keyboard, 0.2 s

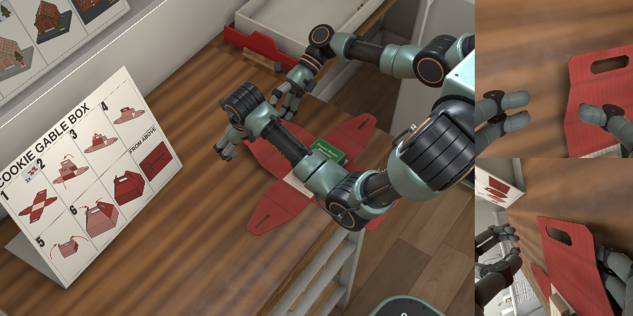R 89 1346 1279, -57 50 -65, 33 87 38, 70, tips 0 -44 145, 12 42 146, -12 43 146. L 10 1338 1175, -2 95 31, 82 -17 55, 46, tips 0 32 129, 12 -31 130, -12 -31 131. Base. Camera 2280, 0 76 65, 100 0 0

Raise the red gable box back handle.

L> a3 r3 s15 i5 e3 j1
